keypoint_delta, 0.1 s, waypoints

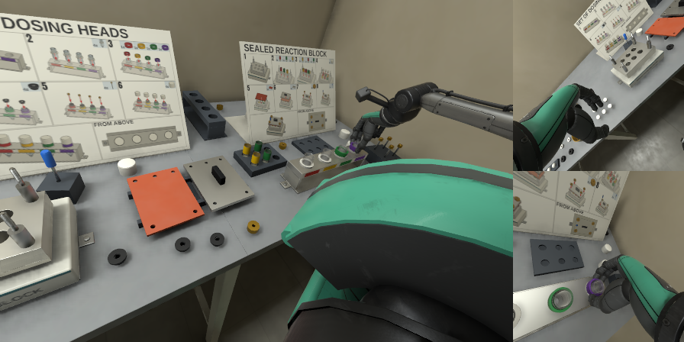R 376 309 571, 0 100 0, 18 0 98, 30, tips 15 24 124, 23 69 125, 6 69 125, -10 43 56, -22 42 51. L -406 168 -119, 0 100 0, 35 0 -94, 37, tips 15 -21 124, 23 -73 126, 6 -73 125, -10 -40 66, -22 -39 60. Base. Head -55 32. Camera 391, 12 63 77, 98 -19 0

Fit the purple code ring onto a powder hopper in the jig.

R500503499503501514497501486t501513497i499493498m500494498r500499500l501499501 L500500500501500495499500504t500500500i500500500m500500500r500500499l500500498 B499500500 E503500
